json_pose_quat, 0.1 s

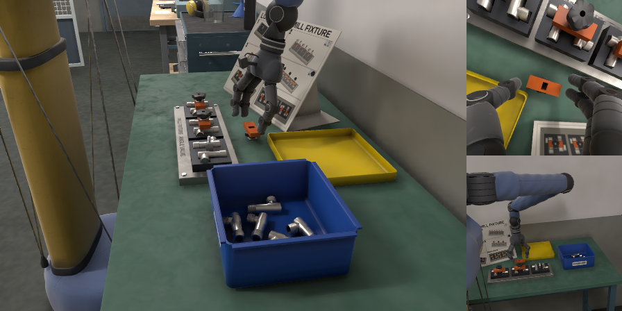R 552 -316 63, -25 -7 -97, -46 89 6, 87, tips 0 -55 177, 15 54 178, -15 54 178. Base. Camera 485 -1256 456, 2 88 -47, 100 -2 0
{"arm": {"position": [0.552, -0.316, 0.063], "rotation": [0.132, 0.236, -0.963, 0.002], "gripper": 0.087, "thumb": [0.000, -0.055, 0.177], "index": [0.015, 0.054, 0.178], "middle": [-0.015, 0.054, 0.178]}, "base": [0.000, 0.000, 0.000]}

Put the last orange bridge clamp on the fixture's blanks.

{"arm": {"position": [0.552, -0.315, 0.047], "rotation": [0.131, 0.240, -0.962, 0.002], "gripper": 0.088, "thumb": [0.000, -0.056, 0.177]}}
